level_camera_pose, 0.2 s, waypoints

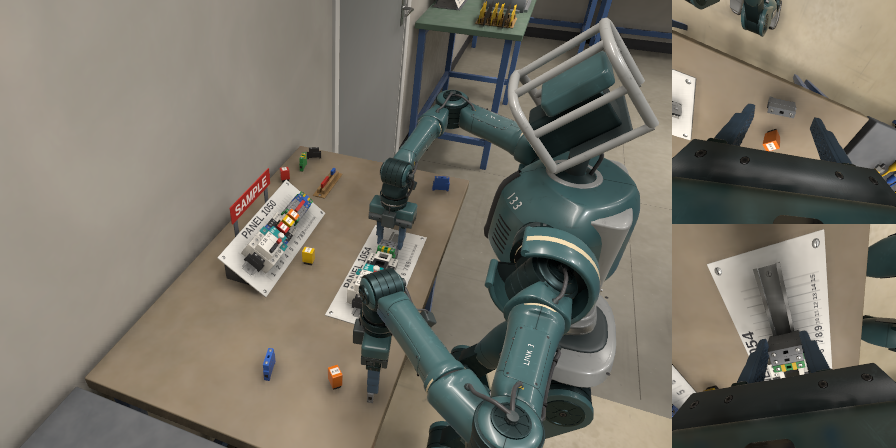R 145 863 1057, 0 100 0, 93 0 -37, 43. L 82 831 635, 1 100 0, -20 0 -98, 78. Base. Camera 915, 0 61 79, 100 -1 0
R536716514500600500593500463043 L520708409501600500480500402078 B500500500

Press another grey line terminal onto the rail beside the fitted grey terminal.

R536718514500600500593500463032
